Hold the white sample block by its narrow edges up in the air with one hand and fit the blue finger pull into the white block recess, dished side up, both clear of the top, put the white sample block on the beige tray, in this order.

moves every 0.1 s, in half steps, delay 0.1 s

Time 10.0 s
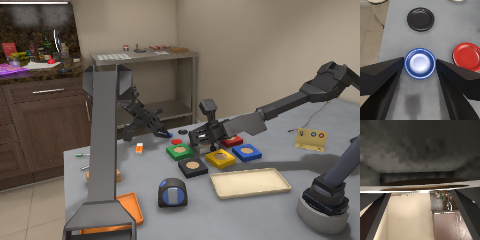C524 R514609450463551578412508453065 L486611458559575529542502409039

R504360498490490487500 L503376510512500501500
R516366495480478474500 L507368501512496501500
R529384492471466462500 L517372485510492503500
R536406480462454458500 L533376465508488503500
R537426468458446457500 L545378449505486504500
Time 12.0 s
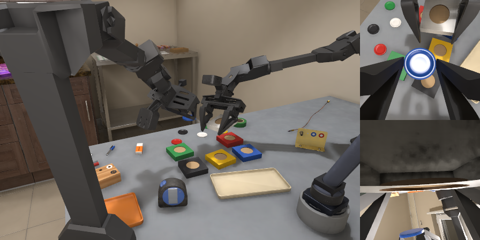C524 R521588415458569441576492436065 L507572410543577548574501433039

R474476498485488536500 L532496530
R482480501490496523500 L521490522
hold
hold
hold
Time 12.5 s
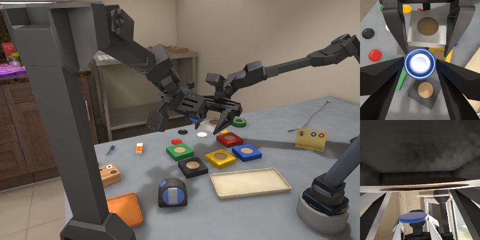C524 R518586414451555432582502442065 L511574413543576548574501433039

L521494522504498498500
L538504532502496497500
L551512539501496496500
L553512539501498496500
L545512537
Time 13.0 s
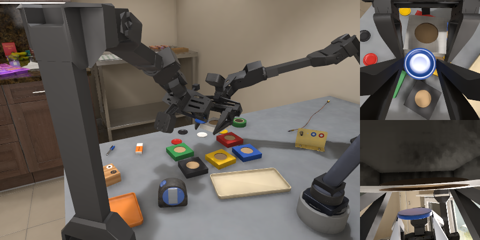C524 R518586414451555432582502442065 L516577416543576548575499434039

L537508534504498495500
L525502527
hold
hold
L505484509
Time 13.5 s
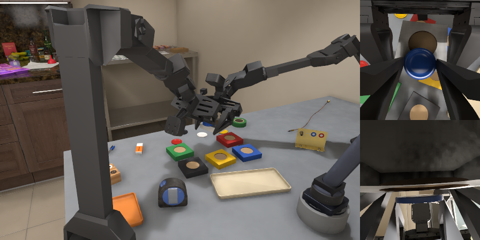C524 R518587414451555432582501442065 L521581420544576548576497435039

hold
L507486511
L510490513
L513490515505502496500
L513490515505502496510
L512486514505502496504
hold
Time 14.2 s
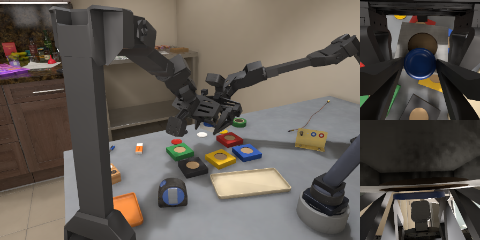C524 R518587414451555432582501442065 L522582421544576548575497434042

hold
L507484508
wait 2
L491478498
L477474487507498498500
L467474477
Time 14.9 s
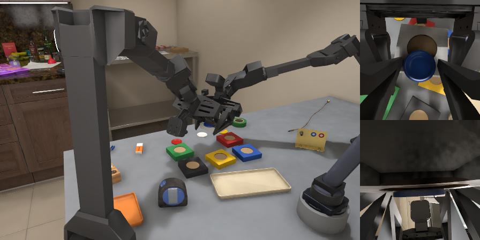C524 R518587414451555432582501442065 L523583422545576547575497434043

L465470473
L476472482508498496483
hold
hold
L498474503505498496500
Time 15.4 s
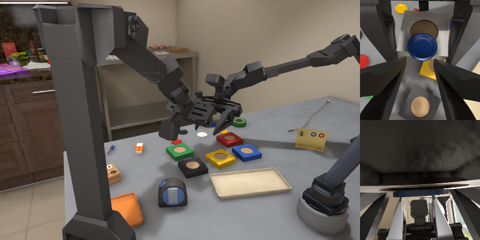C524 R518587414451555432582501442065 L518582417545575548575497434029

hold
R496482502
L502476507
L509484512504500498500
L515486517
L520488520
L521488519503502500500
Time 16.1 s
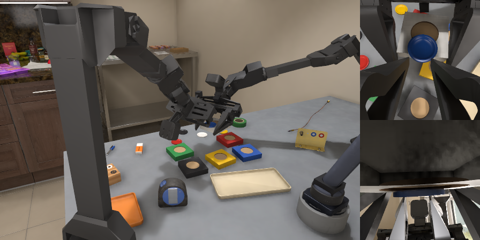C524 R518587414451555432582501442065 L518582418545575548575497434026

L521486519
L518486519
L518486516
L518488516
L519488518
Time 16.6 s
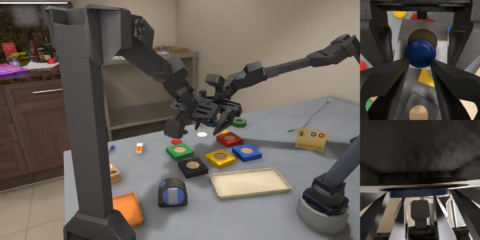C524 R518587414451555432582501442065 L521582420545575548575497434026

L518488516
L513488513
hold
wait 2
L510486510
L513486513
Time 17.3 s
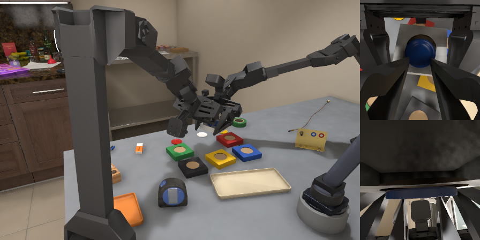C524 R518587414451555432582501442065 L523583422545575547575497434026

L515486514
L515486514
L513486513
hold
L508484509
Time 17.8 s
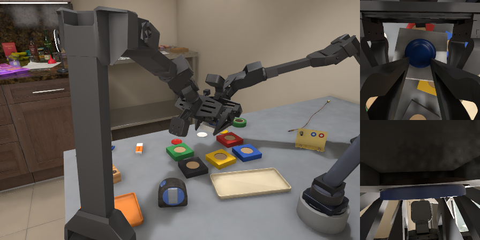C524 R518587414451555432582501442065 L524583423545575548575497434026

hold
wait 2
L495476496504500498500
L484468485
L472462474507498498500
L463452466507498498519
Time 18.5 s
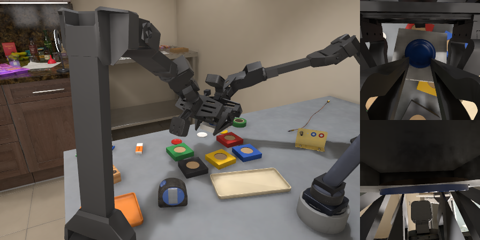C524 R518587414451555432582501442065 L524583422545576547575497433026

L452440455
R498480496499498504500 L441430442504500498532
R504482472499488504500 L437422421505504496500
R513484444499474504500 L442422402506508495500
R528490412501458506500 L464430381510514490500
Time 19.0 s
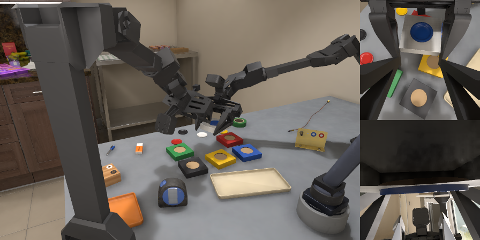C524 R518587414452555432582501443065 L515575412545576547575497433055

R542492391502448507500 L488438366513520487500
R554496382502442507500 L506446355515528484500
R558496386501440506500 L516452353518530481500
R561496395499440504500 L516464365518528481500
R564494405498442506500 L514476384516524482500
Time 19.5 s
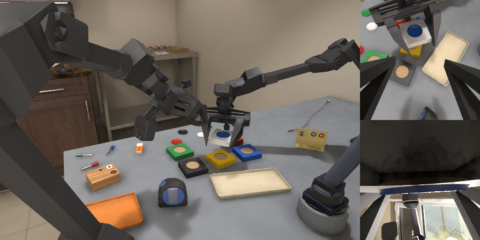C524 R527590395477556420596502474065 L511565386558569544563498422060

R568490413498442506500 L512486410514520485500
R573490420497442508500 L510490432511514489500
R573490425495442506500 L508490458
R569496434494446505500
R556510450496458502500 L503492492502502497500
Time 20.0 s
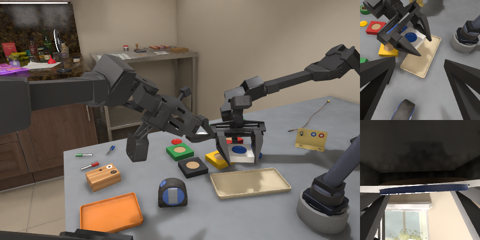C524 R542593377510554417599503515065 L513563368569560541551500414060

R541524466497472500500
R519530482
R506528492
R500522497
R498512499
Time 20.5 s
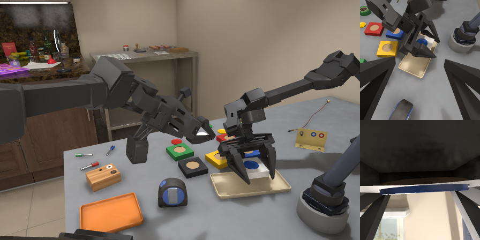C524 R551599370527553420594503534065 L514562367570559541551500414060

R498502499
hold
hold
hold
R494502501496502505500
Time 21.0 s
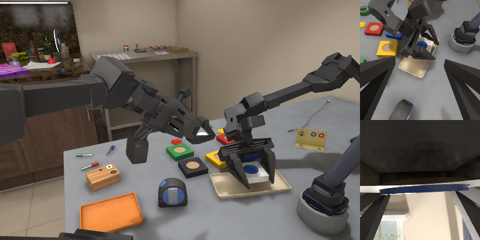C524 R551602370528553420594503534065 L514562367570559541551500414060

R492510501494504505500
R492514501
R492512501493504502500
R493508499495502504500
R493504499
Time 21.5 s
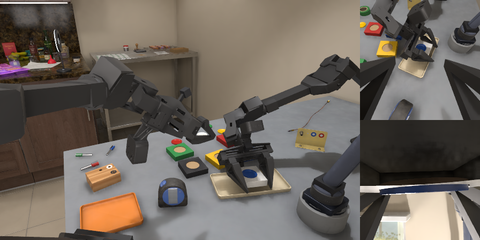C524 R550606370526551418594505533065 L514562367570559541551500414060

R494500498
R496496499
hold
hold
hold
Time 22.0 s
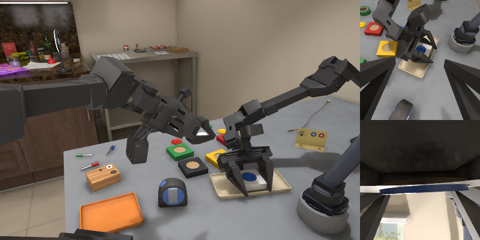C524 R550608370526551418594505533065 L514562367570559541551500414060

R496488499498502503510
hold
R496486499500502503500
R496470495508502509500
R496452489516504512500
R494430488518502516500
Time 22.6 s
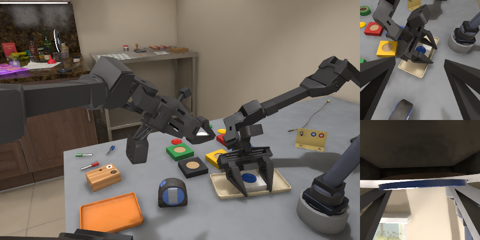C524 R550608370525551418595504532066 L514562367570559541551500414060

R490406490512500517500
R486378502504502521500
R484360518499506524500
R484340531498508529500
R489340537498508529500
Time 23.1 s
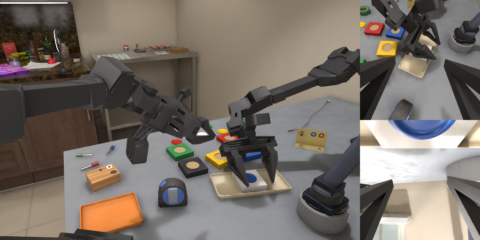C524 R550597369520559422595508531066 L514562367570559541551500414060

R495374529497506523500
R501414516
R502446504
hold
hold
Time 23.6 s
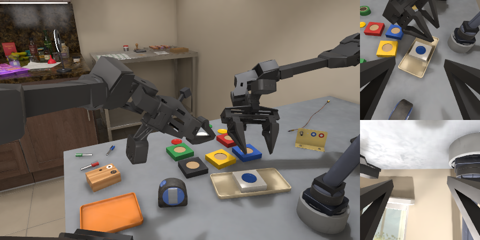C524 R548581374511560421595518527066 L514562367570559541551500414060

hold
hold
hold
hold
hold
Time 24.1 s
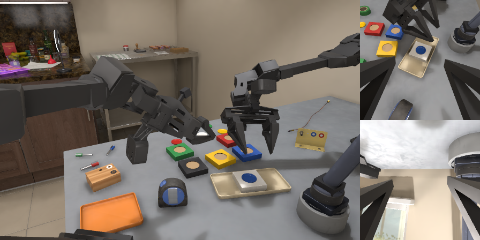C524 R548581374511560421595517527066 L514562367570559541551500414060

hold
hold
hold
hold
hold
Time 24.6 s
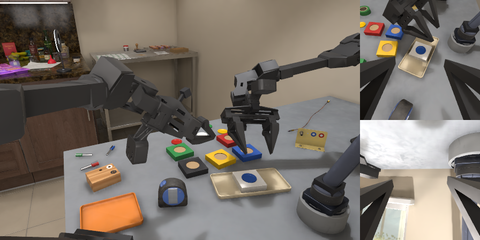C524 R548581374511560421595517527066 L514562367570559541551500414060

done
